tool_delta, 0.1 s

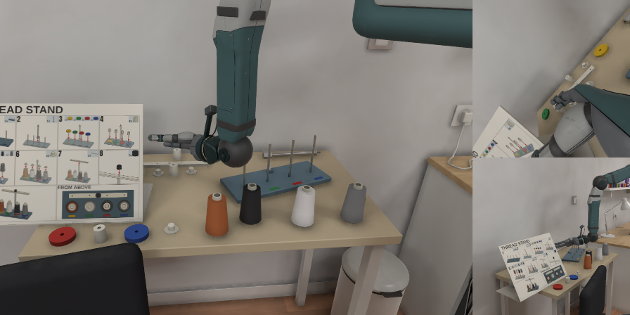R -183 343 790, -99 1 14, 12 45 88, 96, tips 15 -12 123, 24 106 124, 7 106 126. Base. Camera 1309, 1 44 90, 100 -3 0

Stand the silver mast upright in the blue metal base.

R509511490496498497483t500516501i500485501m500489499 B500500500
